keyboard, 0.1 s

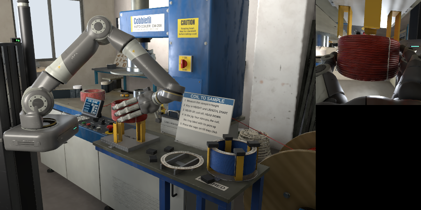R -122 332 1312, -66 43 61, -67 2 -74, 152, tips 0 -94 170, 30 89 175, 0 92 174, -30 93 174. Base. Camera 496, 0 23 97, 100 1 0

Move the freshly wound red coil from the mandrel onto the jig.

> f4 x5
